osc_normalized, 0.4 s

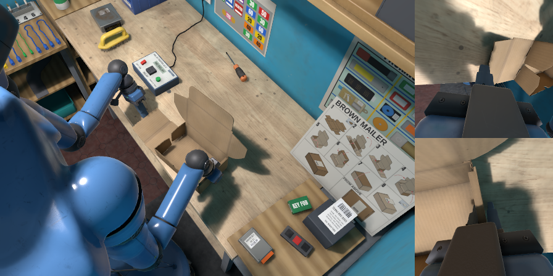R 457 -162 22, 31 -11 -94, -5 -99 10, 18. L 470 247 41, -1 -45 -89, -4 -89 45, 0. Base. Camera 56 -467 1188, 38 33 -87, 66 -75 0

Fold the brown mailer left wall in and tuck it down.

[0.000, 0.000, 0.000, 0.000, 0.000, 0.000, 0.75, -0.012, -0.132, 0.094, -0.399, 0.021, -0.003, 0.99, 0.000, 0.000, 0.000]
